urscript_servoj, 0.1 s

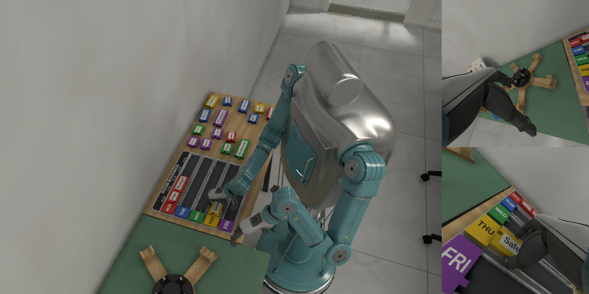R joints 18 -1 -44 78 -26 -84 83, 434 -78 26, 0 1 -100, 80 -61 0, 29, tips 15 16 124, 15 76 125, 6 45 62. L joints 19 22 -9 137 19 -111 24, 402 237 291, 0 0 -100, -100 0 0, 96, tips 15 12 123, 21 -106 124, 4 -106 125. Torso joints 437. Base. Camera 655 804 1450, -18 -64 -75, -96 29 -2
servoj([0.3150, -0.0162, -0.7749, 1.3547, -0.4602, -1.4595, 1.4502]) # right
rq_move(177) # right
set_thumb([0.015, 0.016, 0.124]) # right
set_index([0.015, 0.076, 0.125]) # right
set_middle([0.006, 0.045, 0.062]) # right
servoj([0.3279, 0.3925, -0.1512, 2.3936, 0.3265, -1.9357, 0.4131]) # left
rq_move(0) # left
set_thumb([0.015, 0.012, 0.123]) # left
set_index([0.021, -0.106, 0.124]) # left
set_middle([0.004, -0.106, 0.125]) # left
set_torso([0.437])
set_base([0.000, 0.000, 0.0000])

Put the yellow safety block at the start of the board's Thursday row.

servoj([0.3152, -0.0163, -0.7735, 1.3512, -0.4571, -1.4586, 1.4500]) # right
rq_move(175) # right
set_thumb([0.015, 0.015, 0.124]) # right
set_index([0.015, 0.077, 0.125]) # right
servoj([0.3289, 0.3923, -0.1516, 2.3929, 0.3265, -1.9361, 0.4131]) # left
set_base([0.000, 0.000, -0.0001])
